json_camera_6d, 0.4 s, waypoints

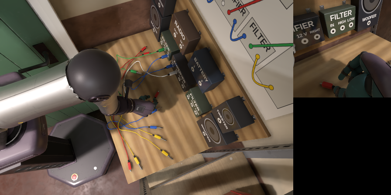R 22 6 865, 27 -31 91, 89 45 -11, 5, tips 15 32 124, 16 62 125, 6 42 72, -10 41 64, -21 40 57. Base. Camera 892, 4 -30 -95
{"arm": {"position": [0.022, 0.006, 0.865], "rotation": [0.377, -0.839, -0.393, 0.886, 0.450, -0.110], "gripper": 0.005, "thumb": [0.015, 0.032, 0.124], "index": [0.016, 0.062, 0.125], "middle": [0.006, 0.042, 0.072], "ring": [-0.010, 0.041, 0.064], "little": [-0.021, 0.040, 0.057]}, "base": [0.000, 0.000, 0.000]}

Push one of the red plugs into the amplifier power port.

{"arm": {"position": [0.043, -0.009, 0.898], "rotation": [0.378, -0.839, -0.392, 0.886, 0.451, -0.110], "gripper": 0.011, "thumb": [0.015, 0.028, 0.124], "index": [0.015, 0.065, 0.125], "middle": [0.006, 0.043, 0.073], "ring": [-0.010, 0.041, 0.065], "little": [-0.021, 0.039, 0.059]}, "base": [0.000, 0.000, 0.000]}
